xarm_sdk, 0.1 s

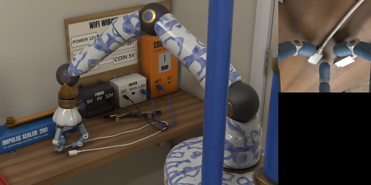R 460 373 8, -2 11 -99, -98 -19 -1, 29, tips 0 -23 133, 20 11 133, -19 11 133. Base. Camera -832 681 790, 83 -37 -41, -41 -91 -2
arm.set_servo_cartesian([460.4, 372.7, 7.6, -179.7, 6.3, -78.9])
arm.set_gripper_position(175)
arm.move_thumb(0.0, -22.6, 132.9)
arm.move_index(19.9, 11.4, 132.5)
arm.move_middle(-19.4, 11.1, 132.8)
base.move(0.0, 0.0, 0.0)

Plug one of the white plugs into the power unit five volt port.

arm.set_servo_cartesian([460.6, 372.7, 4.3, -179.4, 5.9, -78.4])
arm.set_gripper_position(174)
arm.move_thumb(0.0, -22.2, 132.9)
arm.move_index(20.0, 11.3, 132.4)
arm.move_middle(-19.0, 10.7, 132.8)
